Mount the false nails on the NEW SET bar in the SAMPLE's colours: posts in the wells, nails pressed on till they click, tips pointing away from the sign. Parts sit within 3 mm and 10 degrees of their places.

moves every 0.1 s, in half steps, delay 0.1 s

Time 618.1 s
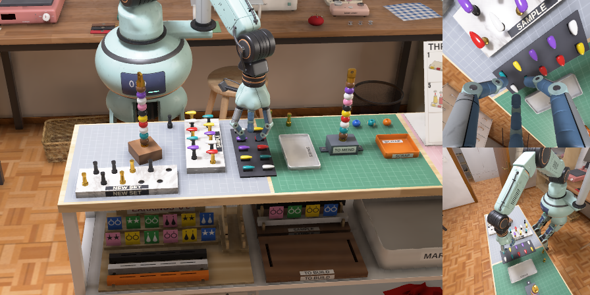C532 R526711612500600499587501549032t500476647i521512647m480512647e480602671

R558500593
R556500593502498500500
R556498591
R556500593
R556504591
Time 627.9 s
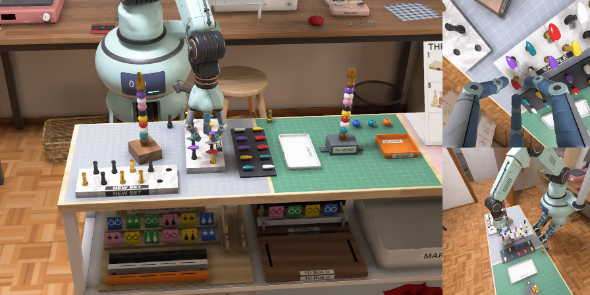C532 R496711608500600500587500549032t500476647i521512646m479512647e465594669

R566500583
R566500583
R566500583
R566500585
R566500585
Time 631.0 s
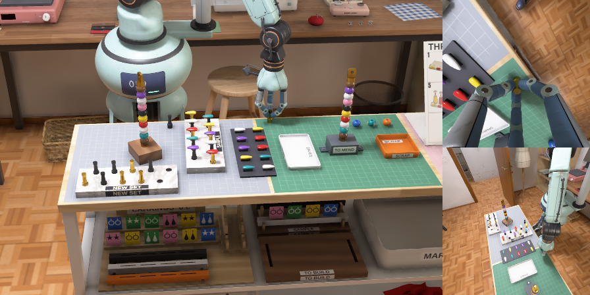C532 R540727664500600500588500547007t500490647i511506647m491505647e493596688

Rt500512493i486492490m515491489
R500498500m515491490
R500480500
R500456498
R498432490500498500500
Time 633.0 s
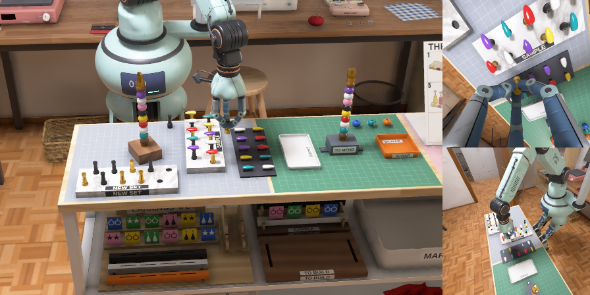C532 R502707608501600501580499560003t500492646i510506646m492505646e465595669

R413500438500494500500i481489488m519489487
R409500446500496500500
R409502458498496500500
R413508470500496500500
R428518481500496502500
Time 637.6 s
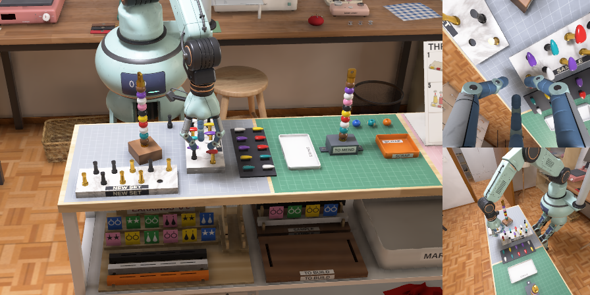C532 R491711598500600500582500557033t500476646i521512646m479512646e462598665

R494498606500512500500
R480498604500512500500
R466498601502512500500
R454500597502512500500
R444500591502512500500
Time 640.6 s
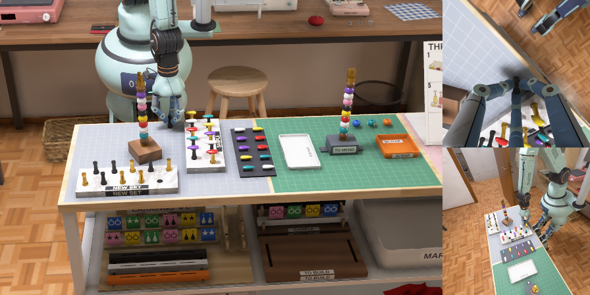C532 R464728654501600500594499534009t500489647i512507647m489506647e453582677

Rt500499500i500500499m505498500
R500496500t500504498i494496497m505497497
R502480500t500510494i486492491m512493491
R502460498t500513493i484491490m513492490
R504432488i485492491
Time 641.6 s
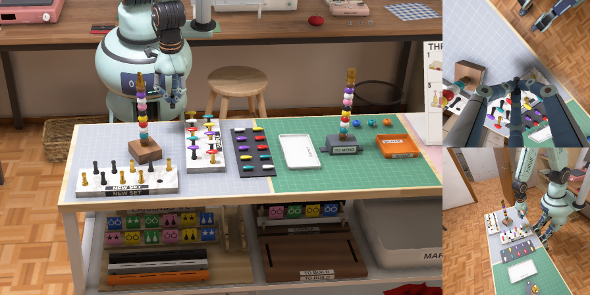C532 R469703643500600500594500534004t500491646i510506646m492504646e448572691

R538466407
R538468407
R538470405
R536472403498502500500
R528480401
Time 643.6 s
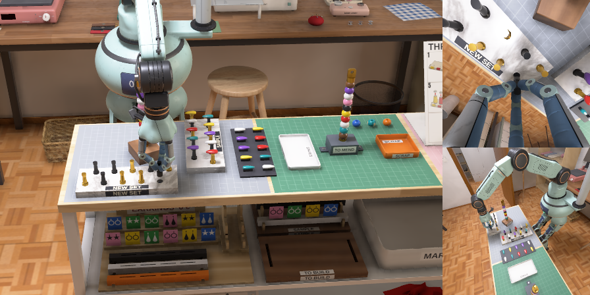C532 R463719578500600500595500531003t500492646i510506646m492504646e449614651

hold
hold
hold
R500502502
R498506502
R498508500
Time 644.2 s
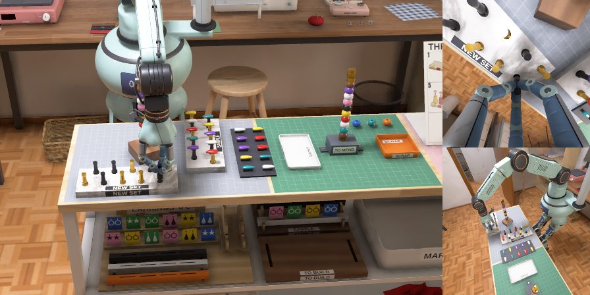C532 R463721578500600500595500531003t500492646i510506646m492504646e449614651

R500508500
R500506500t501514492i480487486m519492488
R500508500
R500512500
R500512500
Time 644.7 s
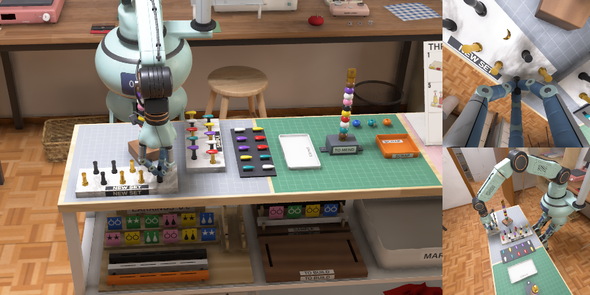C532 R463723578500600500595500531003t500492646i510505646m492505646e449616650

R500510500
hold
hold
hold
R500498500t501509495i487492492m511495493
Rt500502499i498499499m502499499
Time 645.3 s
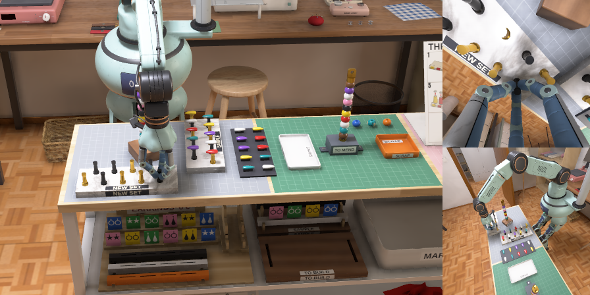C532 R463725578500600500595500531003t500491646i510505646m492505646e449616650

R500498500t500498500i501501500m499501500
R500496500t500496500i503502500m497502500
R500486500t500492500i506503500m493504500
R500474500t500486500i512507500m488507500
R500464500t500489500i508505500m490506500
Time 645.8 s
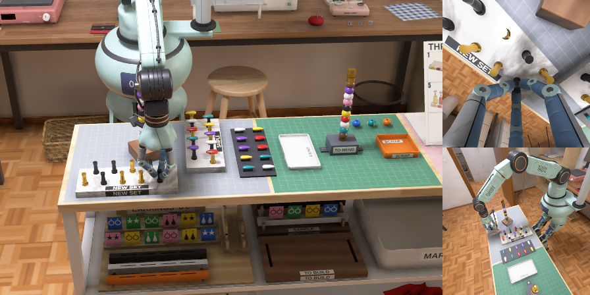C532 R463722578500600500595500531015t500485646i515508647m487507646e449614651

R500462500i504503500m494503500
R500470500
R500480500
R500490500
hold
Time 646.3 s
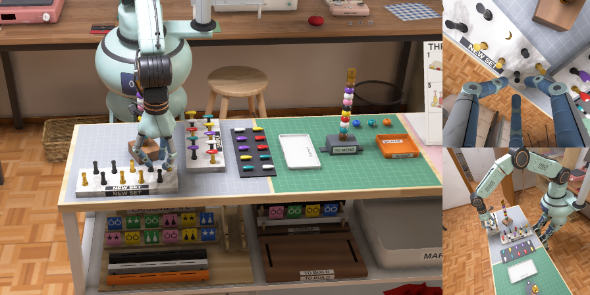C532 R463714578500600500595500531032t500476646i521512647m480512646e449611653

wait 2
Rt500492503i507504503m493505503
Rt500473506i523513505m476514506
Rt500456504i540522503m460523503
Rt500456498i542524497m458524497
Rt500467494i530517494m470517494
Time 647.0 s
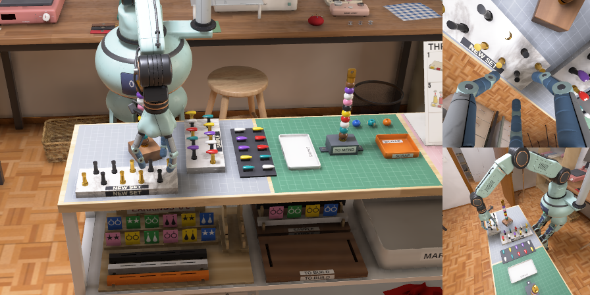C532 R463714578500600500595500531098t500442652i549528652m451528652e449611653

Rt500483495i515509495
Rt500493498
hold
R502500500t500505500i496498500m504498500
R510500502500506500500t500515500i490494500m511494500
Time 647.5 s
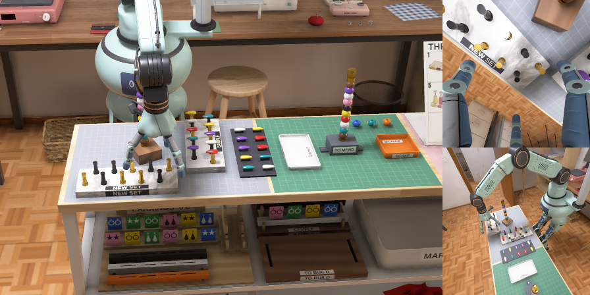C532 R463714578500600500595500531142t500418647i570541647m429541646e449611653

R518500506500514500500t500512500i490494500
R524500508500518500500t500509500i491495500m510494500
R526500509500520500500t500505500i491495500m510494500
R530500509500526500500t500505500i491495500m510494500
R536502511498534500500t500505500i491495500m510494500
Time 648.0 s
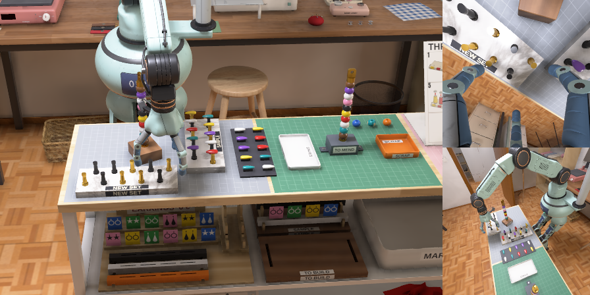C532 R468714580500600500599500516113t500434647i555532647m445531647e452610654

R540502513498538500500t500506500i491495500m510494500
R540500513500538500500t500507500i490494500m510494500
R538500511500538500500t500508500i490494500m510494499
R536500511500540500500t500509499i490494497m510494494
R536500511500540500500t500509499i490494492m510494490
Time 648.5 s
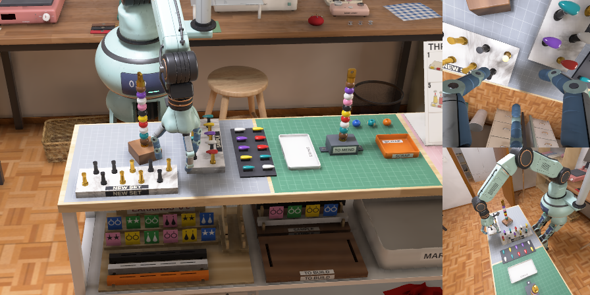C532 R479715583500600500598500480083t500444647i541524647m460523646e457609655

R534502511500540500500t500508500i490494489m511494488
R534502511500542500500t500511495i490494489m510494491
R532500511500542500500t500512492i490494493m510495495
R532500511500540500500t500512489i491495496m504498498
R532502511498540500500t500513490i498499498m504498499
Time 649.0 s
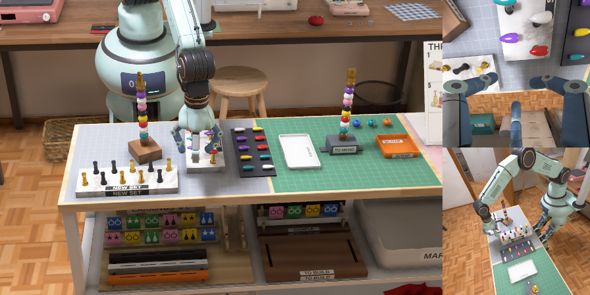C532 R488715586499600500583501444047t500462641i525514634m476514633e462610657

R532502509498540500500t500510494i497498499
R532500511500540498500t500507497i498499500
R532500511500542498500t500505499m501499500
R532500509500542500500t500494503i499499500m502499500
R534502511500540500500t500497501i494497497m507496497
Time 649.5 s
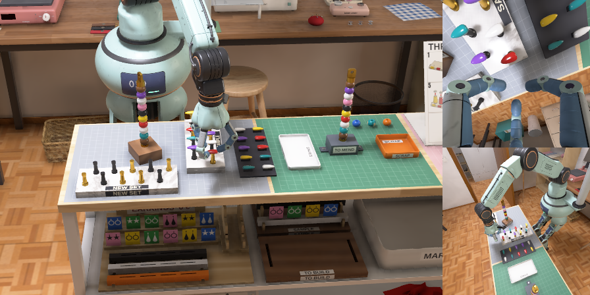C532 R497715589500600500555500416033t500474633i521512633m479512632e466610658

R534502511500540500500t500503499i499500500m500500501
R532502511500540500500t500506498i501500501m499501501
R532502511500540500500
R534504511500540500500
R536508511498542500500
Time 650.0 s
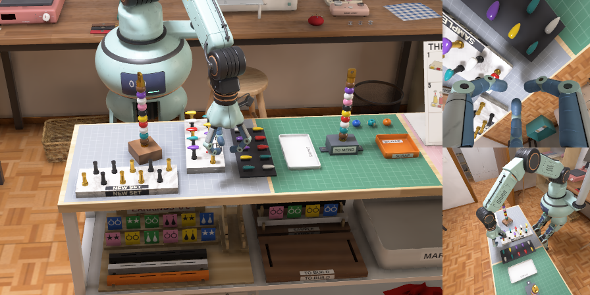C532 R506716592500600500519500402031t500476633i520511633m480512633e471612659

R534510511498540500500
R534512511500540500500
R532516509500538500500
R526522507500534500500
R522526506500530500500
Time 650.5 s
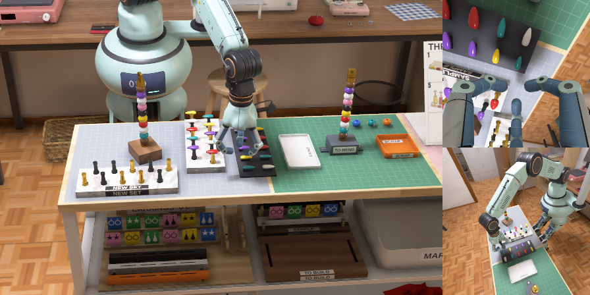C532 R516719595499600500481500402031t500476633i521511633m480512633e476616659

R518526506500528498500
R512524504498522498500
R506524502498518500500
R504522502500512500500
R502520500500508500500
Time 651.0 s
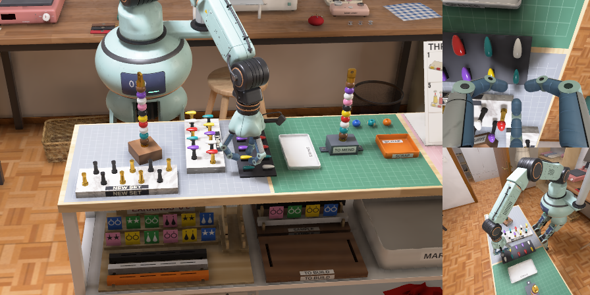C532 R519726596500600500460500408031t500476633i521511633m480512633e478620659

R502516500500504500500
R500512500
R500508500
R500508500
R500506500
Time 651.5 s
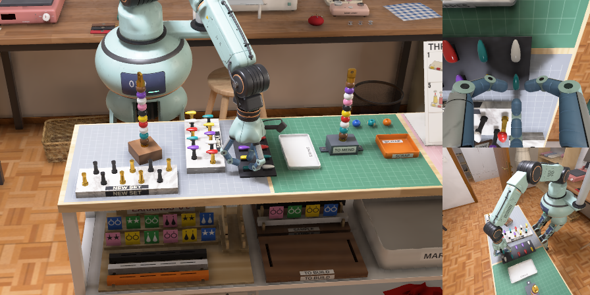C532 R520730596500600500457500410031t500476633i521511633m480512633e479623658

R500506500
hold
hold
hold
R498508500t500504500i495498500m504497500
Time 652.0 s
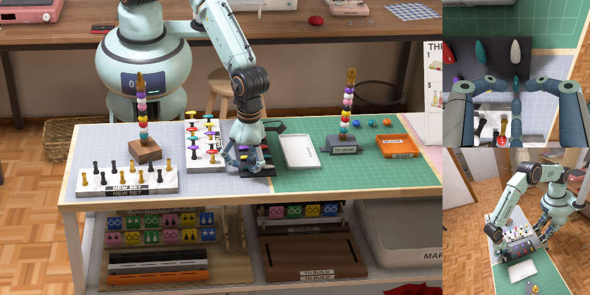C532 R520731596500600500458500409031t500476633i521511633m480512633e479623658

R498516500
R498516500t500504500i495498500m504497500
R500508500500498500500t500504500i495497500m505497500
R500502500t500504500i495497500
Rt500504500i495497500m505497500
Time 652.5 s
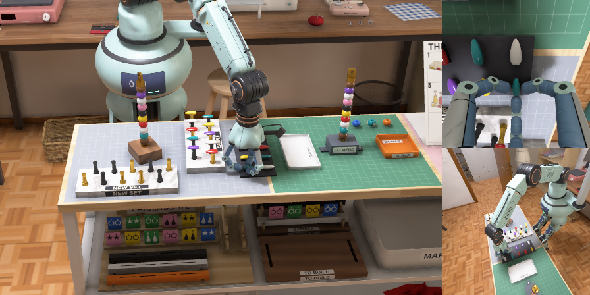C532 R519734596500600500458500409017t500482633i514508633m486508633e479625657

Rt500504500i495497500m505497500
Rt500504500i495497500m505497500
Rt500501499i498499498m502499498
R500500500t500502497i495497495m504498495
R500494500t500504496i493496493m507496494
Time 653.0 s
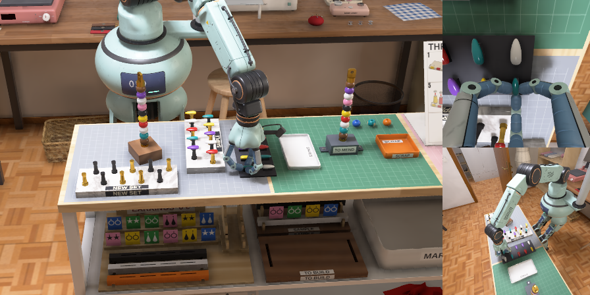C532 R519734596500600500458500409011t500484633i511506633m489506633e479625657

R500488500
R500488500
R500492500i494496496m505497497
R500496500
hold
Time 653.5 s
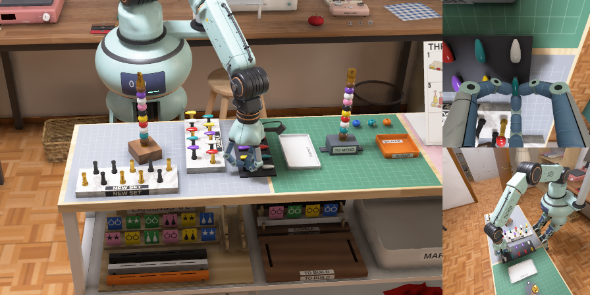C532 R519731596500600500458500409010t500485632i510506632m490505631e479623658

hold
R498480500500494500500m504498498
R496458498500486500500t500503498i495497497
R484444494500474500500i496497497m503498498
R466440487502462500500
R444446479502448500500m503499498
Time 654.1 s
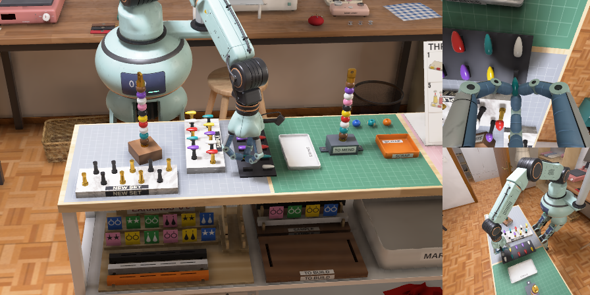C532 R517722595500600500473500404010t500485632i510506632m490506632e475616659

R429464475502440500500
R417482470502434500500
R411494470500428500500t500502499
R411498470500426500500
R411498468502426500500i497497498
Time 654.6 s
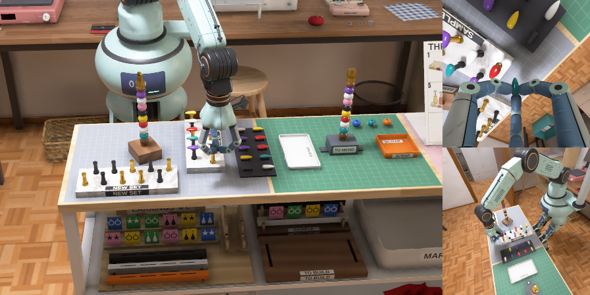C532 R495715587500600500533500406010t500484632i510506632m489506632e463610657

R409500468502426500500m502498499
R407502468500428500500
R415504470500440500500i496498497
R425508472500450500500
R442512479500462500500
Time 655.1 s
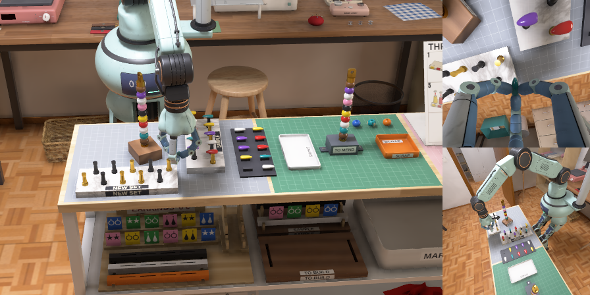C532 R471715579500600501583500444011t500484632i511506632m489505632e452612652

R460516487500476500500
R480520494500488502500
R494520498
R500516500
R502512500
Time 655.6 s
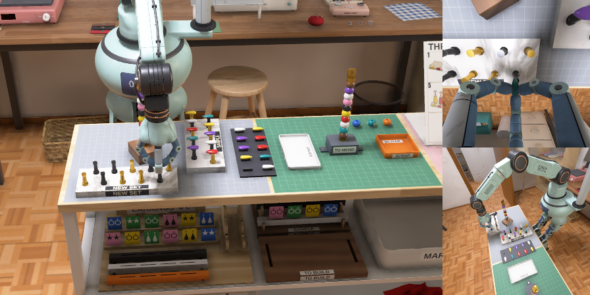C532 R463720576500600501591501458011t500484632i510506632m489505632e449616650

hold
hold
hold
R502504500500498500500
R502510500500494500500
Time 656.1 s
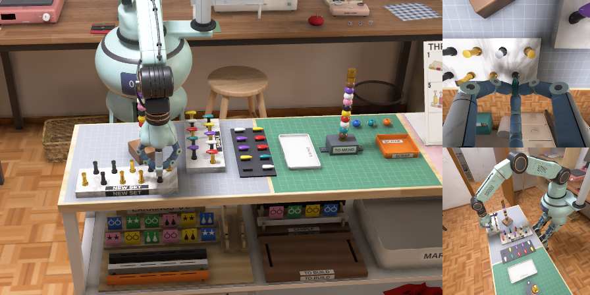C532 R464721576500600501591501458011t500484632i510506632m489505632e450617650

R502510500t500503498i497497498m503499498
R502506500
hold
hold
hold
